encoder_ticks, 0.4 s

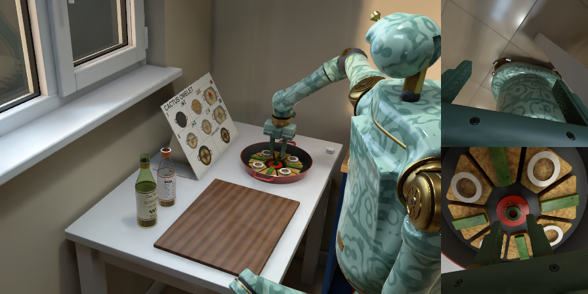R joints 61 98 -97 84 116 -57 -72, 250 -654 828, 0 -1 -100, -93 36 0, 32. L joints 7 -2 -12 98 40 -122 53, 377 165 709, 0 0 -100, 0 -100 0, 110. Torso joints 336. Base. Camera 442 931 1662, 1 -89 -46, -100 -4 4
2744,3163,947,3003,3372,1402,1226,32,2130,2022,1915,3159,2501,660,2656,110,336,0,0,2048

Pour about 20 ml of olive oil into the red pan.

2778,3308,1046,3231,3339,1257,1395,32,2130,2022,1915,3159,2501,660,2656,110,336,0,0,2048
